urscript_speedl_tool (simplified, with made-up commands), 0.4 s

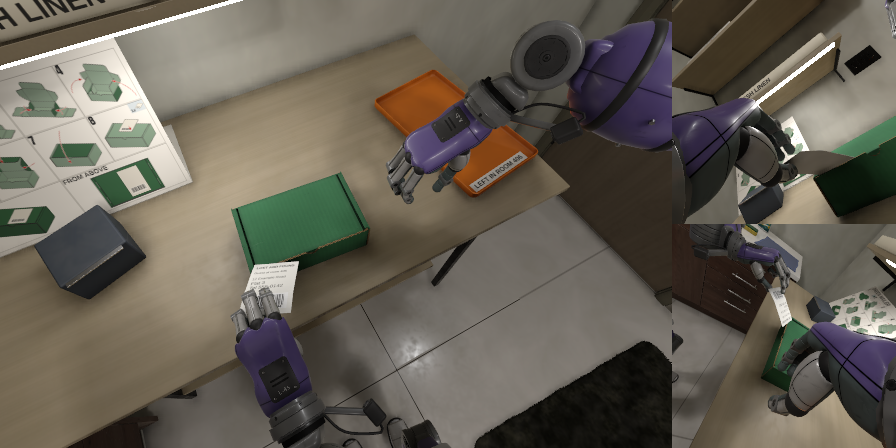R 129 437 294, -2 100 0, -95 -2 -31, 36, tips 15 22 125, 21 72 126, 4 73 125, -13 73 121. L -110 470 124, -40 57 71, 28 82 -50, 12, tips 15 -31 124, 24 -58 126, 6 -58 126, -10 -40 66. Base. Camera 1500, -1 88 47, 100 1 0

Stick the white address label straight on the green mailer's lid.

right: speedl(in_tool([0.000, 0.000, 0.000, 0.00, 0.00, 0.00]), a=5)
right: rq_move(159)
right: set_thumb([0.000, 0.000, 0.000])
right: set_index([0.000, 0.000, 0.000])
right: set_middle([0.000, 0.000, 0.000])
right: set_ring([0.000, 0.000, 0.000])
left: speedl(in_tool([0.000, 0.001, 0.002, 0.00, 0.00, 0.00]), a=5)
left: rq_move(255)
left: set_thumb([-0.002, -0.015, 0.000])
left: set_index([0.000, 0.014, 0.000])
left: set_middle([0.000, 0.015, 0.000])
left: set_ring([0.000, 0.000, 0.000])
set_base([0.000, 0.000, 0.000])
